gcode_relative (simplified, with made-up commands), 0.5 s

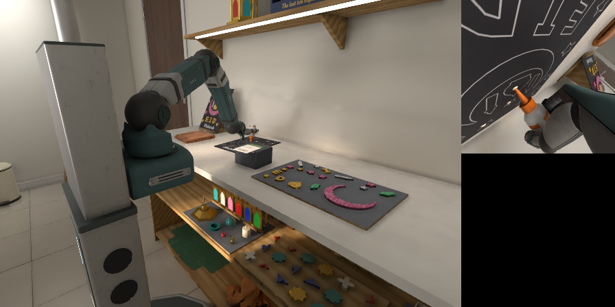R 764 303 63, 98 -18 -9, 14 94 -32, 8, tips 15 32 124, 21 55 125, 4 55 124. Base. Camera -183 -641 379, 60 73 -32, 77 -64 -2

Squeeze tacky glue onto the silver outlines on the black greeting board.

G91 G1 X7.2 Y-16.5 Z14.2 A0.0 B0.0 C-1.5 S0.0
